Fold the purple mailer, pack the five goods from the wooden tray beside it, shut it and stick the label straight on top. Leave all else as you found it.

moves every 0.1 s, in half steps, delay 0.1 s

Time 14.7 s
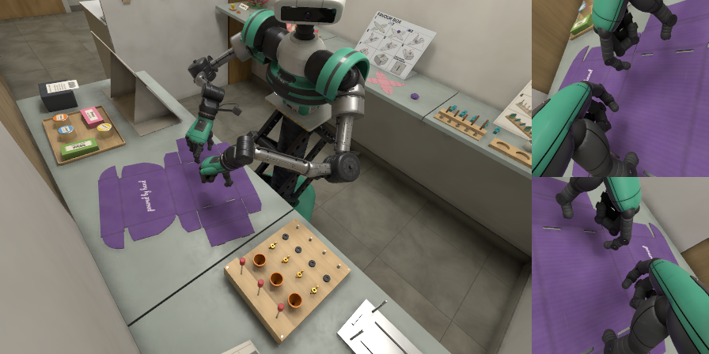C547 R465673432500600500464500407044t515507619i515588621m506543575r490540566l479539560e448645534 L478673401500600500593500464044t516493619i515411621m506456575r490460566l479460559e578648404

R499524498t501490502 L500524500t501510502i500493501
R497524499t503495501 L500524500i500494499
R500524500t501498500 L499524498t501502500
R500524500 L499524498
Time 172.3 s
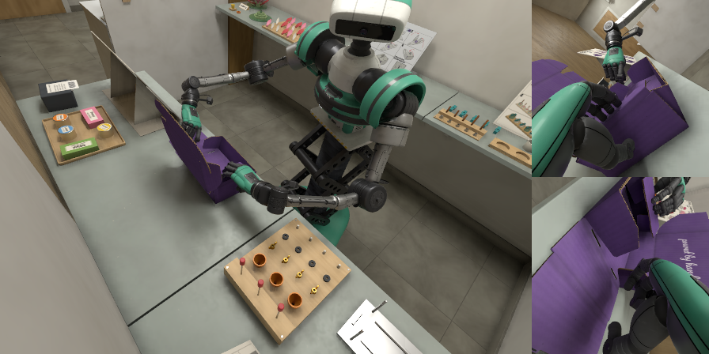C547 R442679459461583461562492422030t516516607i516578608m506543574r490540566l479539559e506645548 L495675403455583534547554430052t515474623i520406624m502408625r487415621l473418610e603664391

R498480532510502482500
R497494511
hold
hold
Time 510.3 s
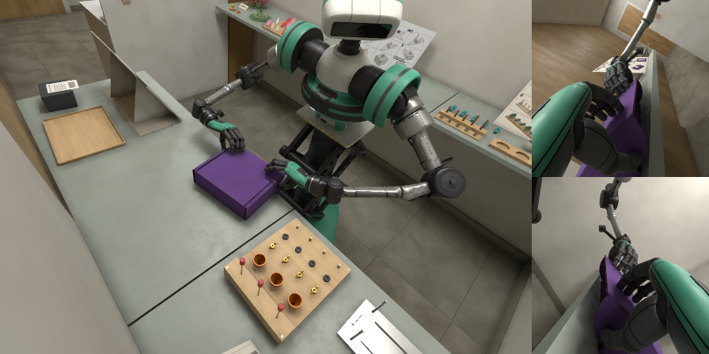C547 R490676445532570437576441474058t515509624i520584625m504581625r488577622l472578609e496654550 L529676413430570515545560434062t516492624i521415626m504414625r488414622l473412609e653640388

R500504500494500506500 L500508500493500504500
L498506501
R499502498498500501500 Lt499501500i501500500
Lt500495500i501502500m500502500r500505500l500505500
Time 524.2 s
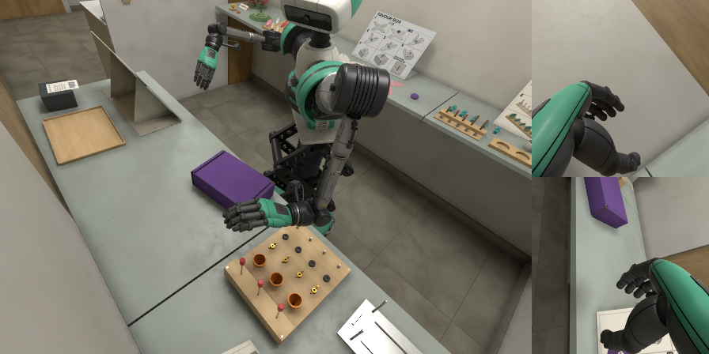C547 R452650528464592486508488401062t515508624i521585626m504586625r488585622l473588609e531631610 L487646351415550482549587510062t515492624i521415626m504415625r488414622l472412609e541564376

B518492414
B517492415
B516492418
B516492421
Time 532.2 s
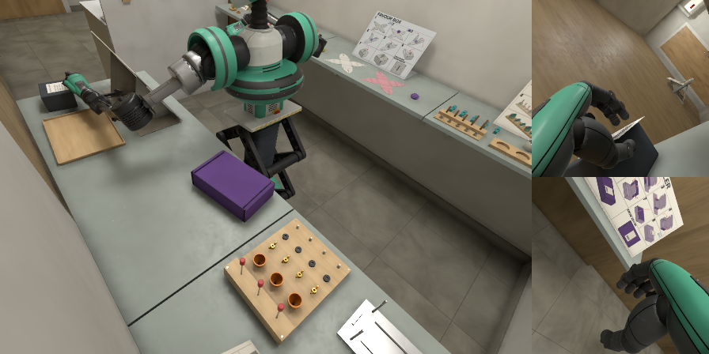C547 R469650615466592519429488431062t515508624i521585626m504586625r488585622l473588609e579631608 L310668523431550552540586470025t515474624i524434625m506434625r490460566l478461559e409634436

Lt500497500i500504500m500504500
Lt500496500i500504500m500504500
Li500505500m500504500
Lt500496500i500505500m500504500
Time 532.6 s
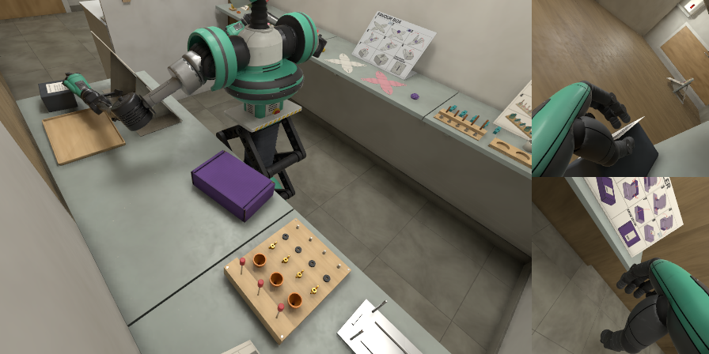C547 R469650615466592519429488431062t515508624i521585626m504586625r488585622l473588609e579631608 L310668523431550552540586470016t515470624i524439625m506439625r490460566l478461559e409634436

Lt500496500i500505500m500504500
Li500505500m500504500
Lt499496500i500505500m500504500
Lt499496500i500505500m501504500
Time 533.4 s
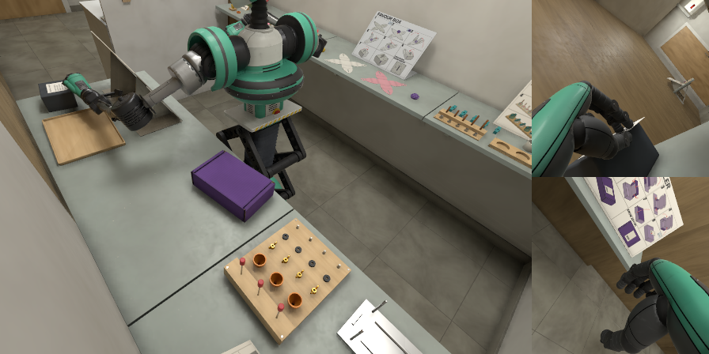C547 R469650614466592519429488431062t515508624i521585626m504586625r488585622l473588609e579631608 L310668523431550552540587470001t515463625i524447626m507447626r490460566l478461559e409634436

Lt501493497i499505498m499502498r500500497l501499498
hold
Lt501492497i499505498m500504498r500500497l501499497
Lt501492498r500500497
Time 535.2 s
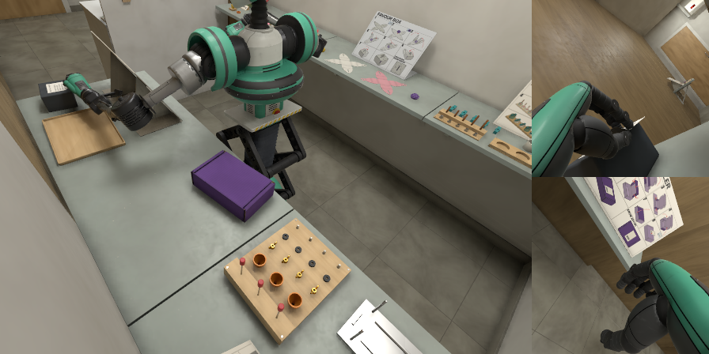C547 R469650615466592519429488431062t515508624i521585626m504586625r488585622l473588609e579631608 L310667523431549552540587470000t515461624i524449625m506447625r490459558l478458552e409634436

L494462494509498511500
L491460493509498511500
L489458493510500513500
L485456490511500514500
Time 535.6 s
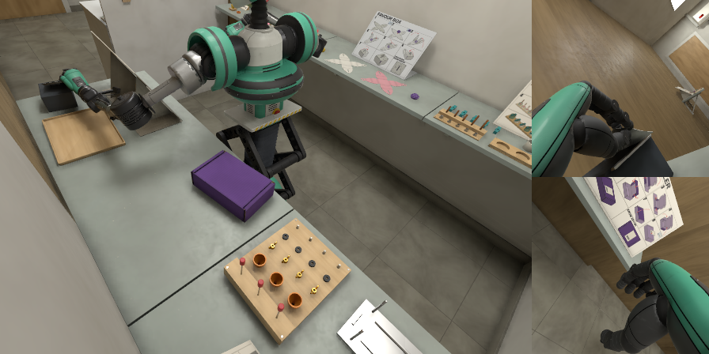C547 R469650615466592519429488431062t515508624i521585626m504586625r488585622l473588609e579631608 L309660522427542554533591475000t515460624i524449625m506448625r490459558l478458552e408633436

L485456490511500514500
L487454489511500514500
L490450492512500516500
L494446494513500518500
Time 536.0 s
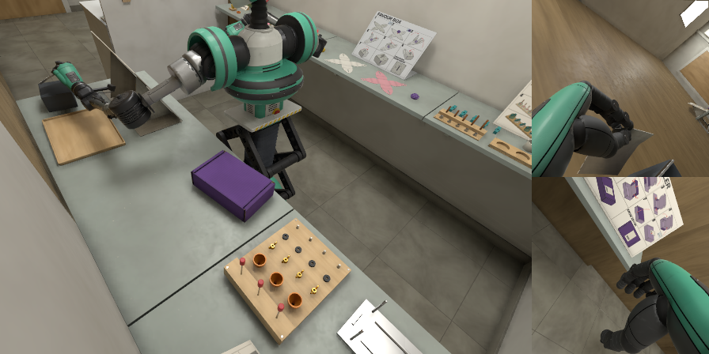C547 R469650615466592519429488431062t515508624i521585626m504586625r488585622l473588609e579631608 L306650520423529557523596482000t515460624i524449625m506448625r490459558l478458552e408632436

L497444495513500518500
L500446496514500515500t500495498r500499499
L501466497508500509500
L500488500
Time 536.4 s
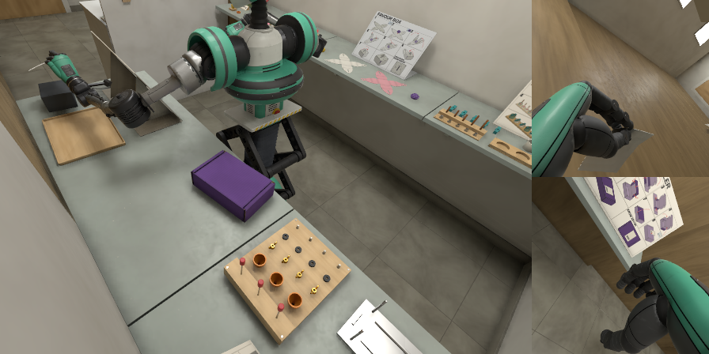C547 R469650615466592519429488431062t515508624i521585626m504586625r488585622l473588609e579631608 L305638519421515559512599491000t515460624i524449625m506448625r490458557l478458552e407632437

L500498500501500502500
hold
hold
L518498471500504500500e500458472
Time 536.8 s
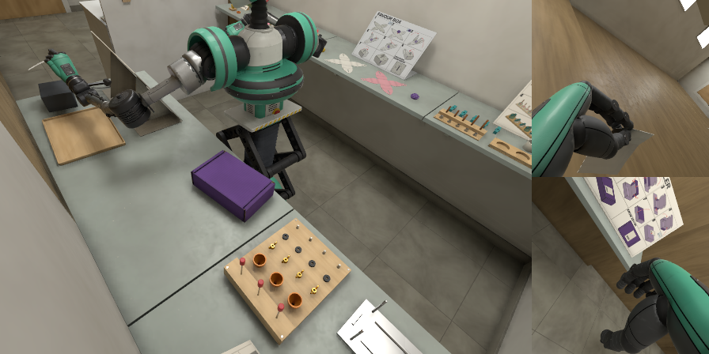C547 R469650615466592519429488431062t515508624i521585626m504586625r488585622l473588609e579631608 L305638519421514559511599492000t515460624i524450625m506448625r490458557l478458552e407632437

L534494443499506498500
L540492434499508498500e486362464
L542494441499510498500
L540494442498510497500
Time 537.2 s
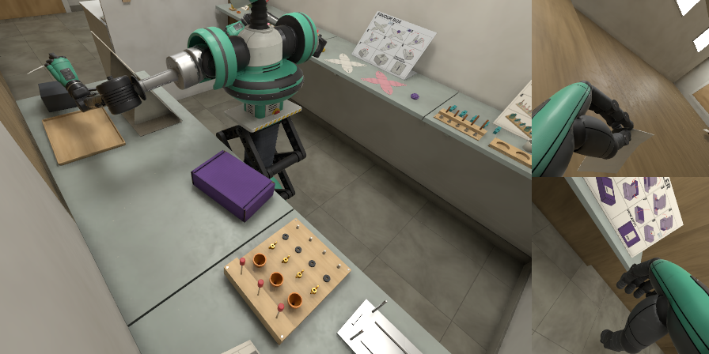C547 R469650614466592519429488431062t515508624i521585626m504586625r488585622l473588609e579631608 L312637509424515563511599491000t515460624i524450625m506448625r490458557l478458552e406616431

L542494441498508497500
L541490436499506498500
L545490434499506498500
L550488436499506498500
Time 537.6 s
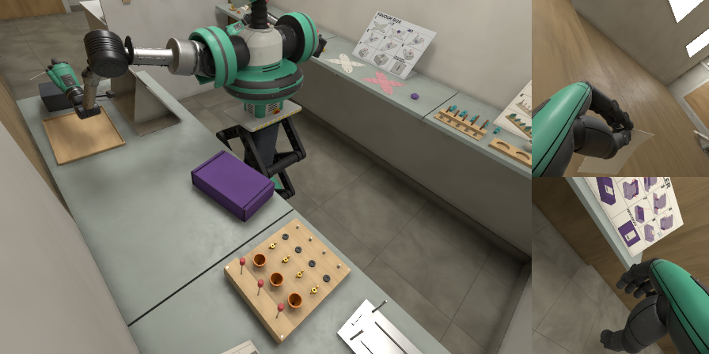C547 R469650615466592519429488431062t515508624i521585626m504586625r488585622l473588609e579631608 L321636497428517567512599489000t515460624i524450625m506448625r490458557l478458552e402590437

L557488439499504498500
L562486443e513448513
L565484445499502498500e514450515
L566484447
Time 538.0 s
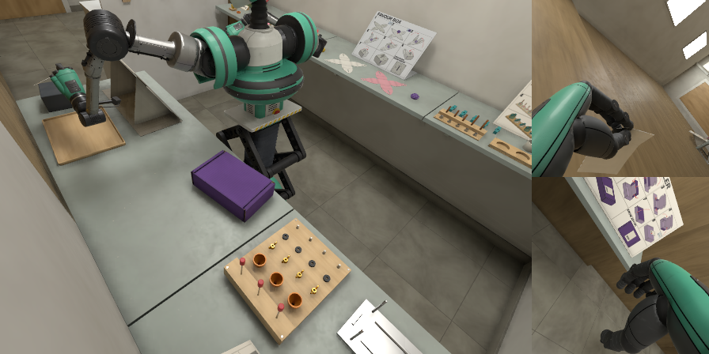C547 R469650614466592519429488431062t515508624i521585626m504586625r488585622l473588609e579631608 L334633484430518569513598487000t515460624i524450625m506448625r490458557l478458552e405578439

L569484448e524466493
L569484448498500501500e532470479
L567486449497500499500e538472470
L568486450e540476469
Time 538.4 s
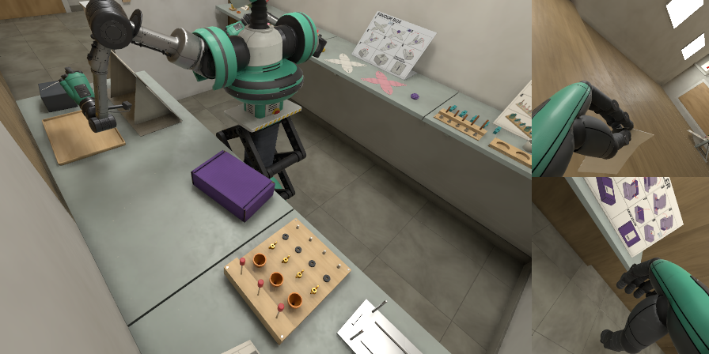C547 R469650615466592519429488431062t515508624i521585626m504586625r488585622l473588609e579631608 L348630473430520569514598486000t515460624i524450625m506448625r490458557l478458552e410570439

L567486452e540478469
L547490465e529486478
hold
L503500498
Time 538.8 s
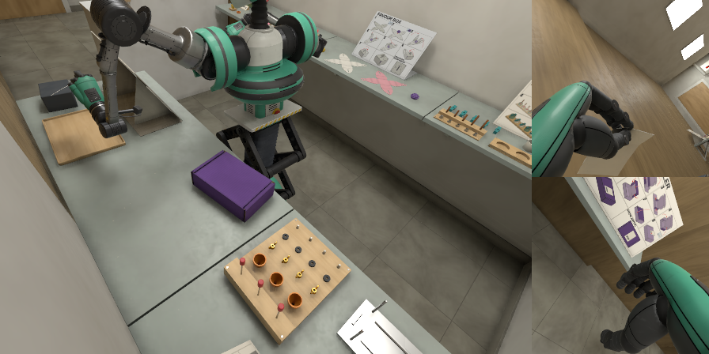C547 R469650614466592519429488431062t515508624i521585626m504586625r488585622l473588609e579631608 L359628465430521568514598485000t515460624i524450625m506448625r490458557l478458552e417565433

hold
hold
B497496504
B492486511
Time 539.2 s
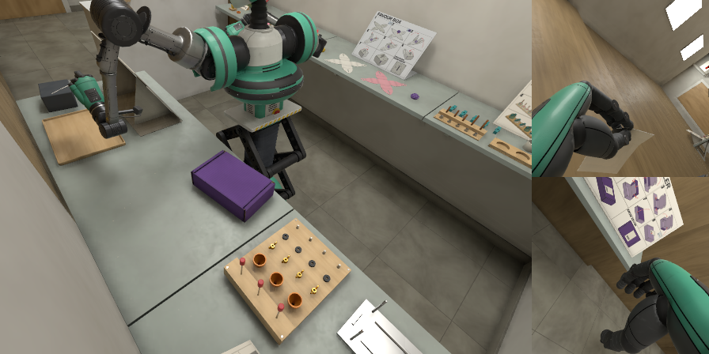C547 R469650615466592519429488431062t515508624i521585626m504586625r488585622l473588609e579631608 L359628465430521569514598485000t515460624i524450625m506448625r490458557l478458552e418565433

Lt499495498 B486476519
L510492501500500500500 B482469525
B480466527
B481467526
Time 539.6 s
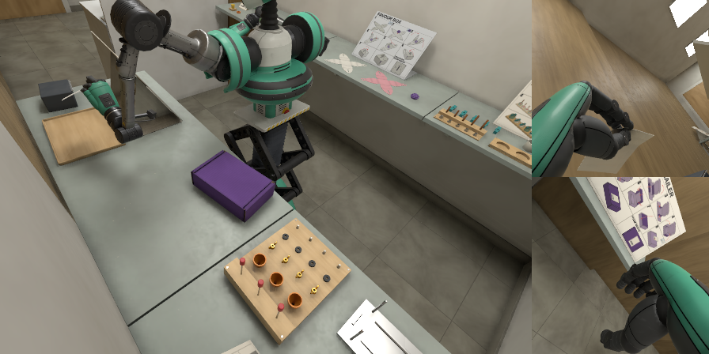C547 R475650614465592517433488426062t515508624i521585626m504586625r488585622l473588609e583631613 L374628458426521565516598486000t514461623i524450625m506448625r490458557l478458552e431565430

L498502501 B485474521
B491485513
B496495506
B497500507
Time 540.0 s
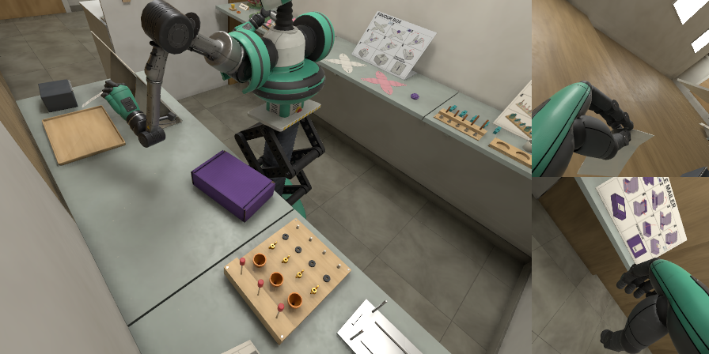C547 R480650614463592515437487423062t515508624i521585626m504586625r488585622l473588609e589631619 L388627454423521561516598487000t514461623i524450625m506448625r490458557l478458552e448565428

B496501513
B494501521
B491502528
B489503535
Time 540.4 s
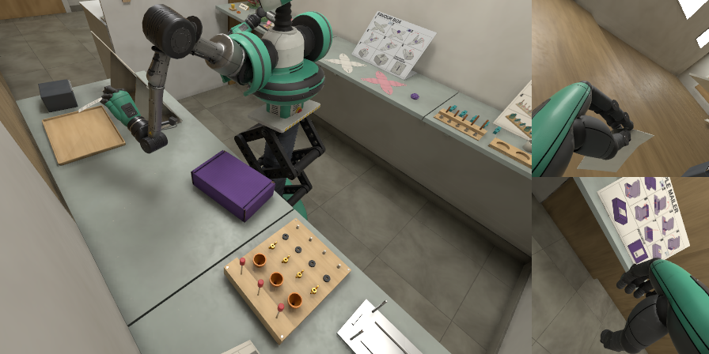C547 R475650610463592513441488420062t515508624i521585626m504586625r488585622l473588609e586631620 L390628445420521557517598488000t514461623i524450625m506448625r490458557l478458552e452565424

B487504542
L498502497 B485504549
B483504555
B481504561
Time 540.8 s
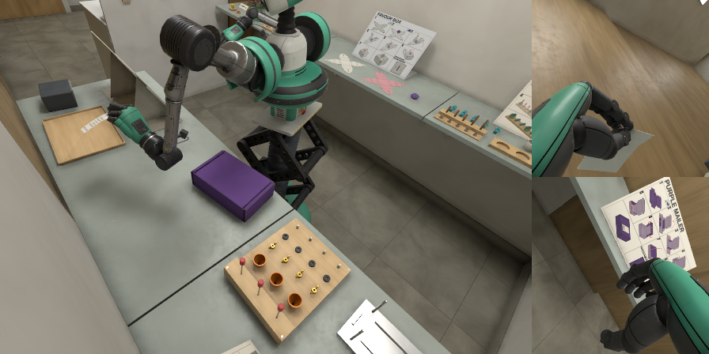C547 R466650596462592508451488413062t515508624i521585626m504586625r488585622l473588609e575631621 L403628422414521546519598490000t514461623i524450625m506448625r490458557l478458552e466565410

B479505566
B478505571
B477505575
B476506579
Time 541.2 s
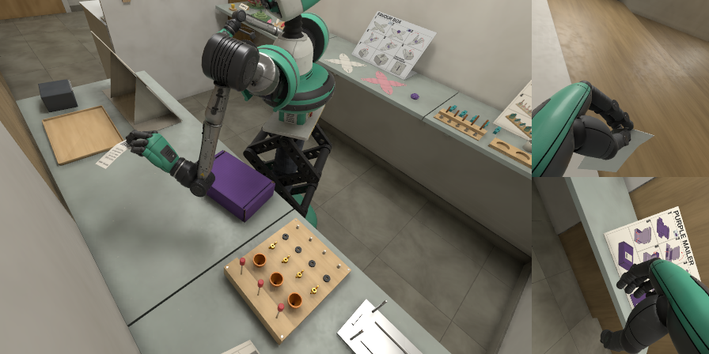C547 R454650570461592500472488405062t515508624i521585626m504586625r488585622l473588609e553631618 L432628386406521526520598495000t514461623i524450625m506448625r490458557l478458552e498565387

B475506582
B474506584
B473505586
B472506587
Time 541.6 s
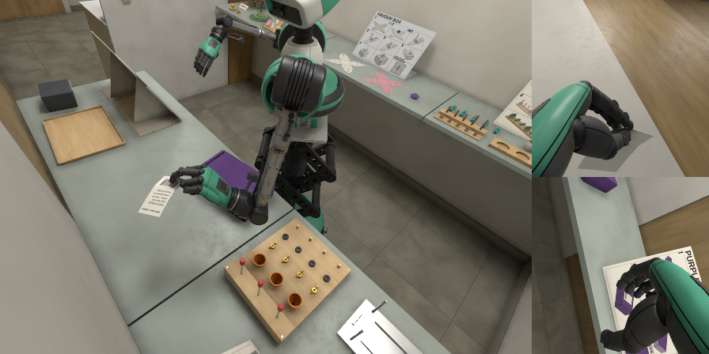C547 R448650544462592492493488401062t515508624i521585626m504586625r488585622l473588609e538631613 L465628359402521505521598499000t514461623i524450625m506448625r490458557l478458552e525565375

B472506588
B473506587
B474505586
B474505584
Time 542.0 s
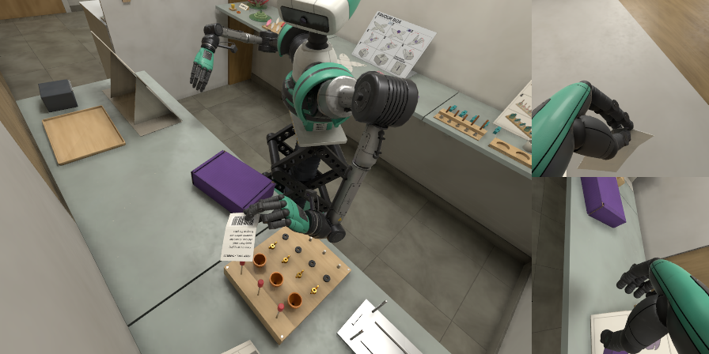C547 R449650512465592482518488402062t515508624i521585626m504586625r488585622l473588609e518631601 L513628337404521481520598504000t514461623i524450625m506448625r490458557l478458552e566565368

B474506582
B475506579
B477505575
B478505571
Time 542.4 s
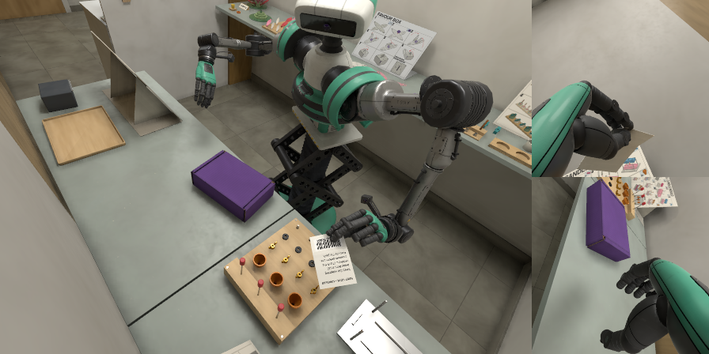C547 R458650483470592475541488409062t515508624i521585626m504586625r488585622l473588609e503631586 L560628328411521459519598509000t514461623i524450625m506448625r490458557l478458552e605565371

B479505567
B481504561
B483504555
B485504549
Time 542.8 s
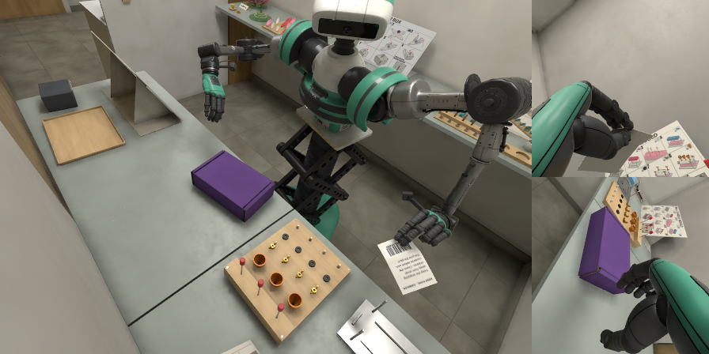C547 R469650462476592469557488419062t515508624i521585626m504586625r488585622l473588609e494631571 L598628329421521443517598512000t514461623i524450625m506448625r490458557l478458552e636565380

B487503543
B489503536
B491503529
B494502521
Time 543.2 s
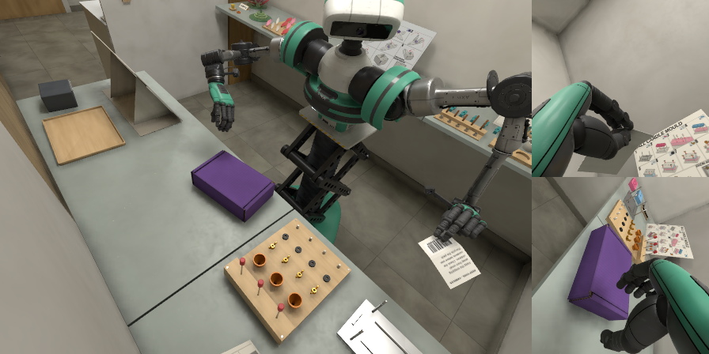C547 R477650450480592467566488426062t515508624i521585626m504586625r488585622l473588609e489631560 L622628334428521433515598514000t514461623i524450625m506448625r490458557l478458552e655565390

B496501513
B498500506
hold
hold
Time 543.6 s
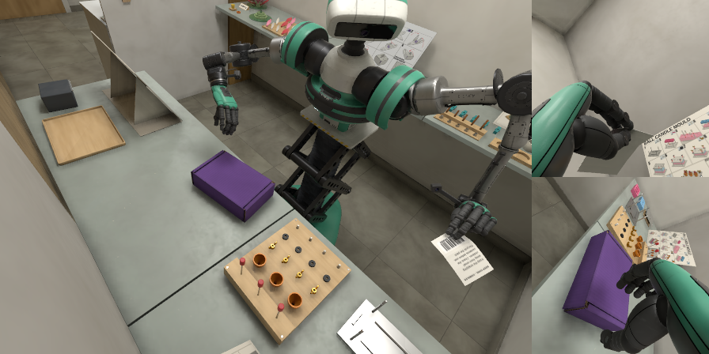C547 R480650447481592466569488428062t515508624i521585626m504586625r488585622l473588609e488631556 L629628335431521431515598515000t514461623i524450625m506448625r490458557l478458552e661565393

hold
hold
Rt500504500i500499499m500498500r500498500l500498500 L455500517505508501500e519496521
Rt500509500i500493499m500492500r500492500l500492500 L407500536513518502500e528494532
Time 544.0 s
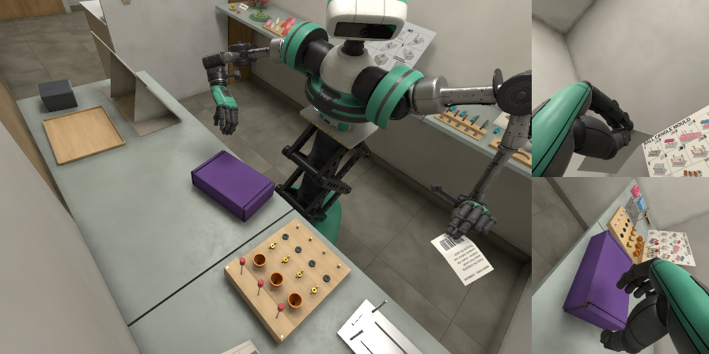C547 R480650447481592466569488428062t515508624i521585626m504586625r488585622l473588609e488631556 L628628336430521431515598515000t514461623i524450625m506448625r490458557l478458552e661565393

Rt500513500i500488500m500488500r500488500l500488500 L386500546515522503500
Rt500512500i500488500m500488500r500488500l500489500 L385500549515524503500
Rt500502500i500499500m500499500r500496500l500496500 L384502547515524503500
Rt501514498i500494499m500497499r500496500l500496500 L385502545516524504500
